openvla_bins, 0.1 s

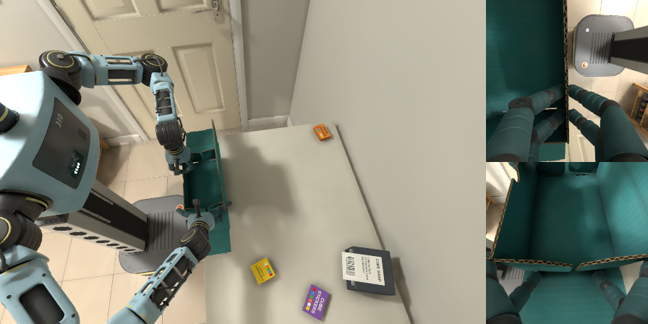R -138 175 861, -4 -23 97, 99 -14 1, 112, tips 18 -89 117, 19 93 114, -19 43 131, -19 -43 131. L -229 20 912, -3 48 87, -99 10 -9, 0, tips 18 6 131, 19 -8 130, -19 -7 131, -19 7 130. Base. Camera 1659, -6 -48 -88

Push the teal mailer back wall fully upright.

128 128 128 128 128 128 255 128 128 128 128 128 128 128 129 128 128 129 129 129 123 119 128 128 128 10 128 130 128 128 126 128 128 126 128 128 130 128 128 128 128
